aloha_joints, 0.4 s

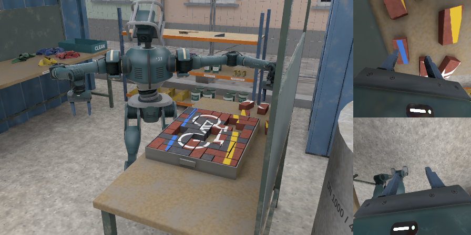R joints 86 73 -76 110 -88 100 37, 407 -360 170, 0 0 -100, 0 -100 0, 68. L joints 84 102 -84 67 -89 91 -84, 247 720 133, 0 0 -100, -76 -65 0, 68. Torso joints 355. Base. Camera 1922 -5 811, -91 9 -41, 10 100 0
[1.463, 1.772, -1.458, 1.177, -1.548, 1.585, -1.459, 0.62, 1.492, 1.274, -1.320, 1.912, -1.532, 1.749, 0.641, 0.62, 0.355, 0.000, 0.000, 0.000]

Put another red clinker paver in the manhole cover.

[1.393, 1.607, -1.540, 0.778, -1.464, 1.469, -1.360, 0.62, 1.492, 1.275, -1.320, 1.912, -1.532, 1.749, 0.641, 0.62, 0.355, 0.000, 0.000, 0.000]
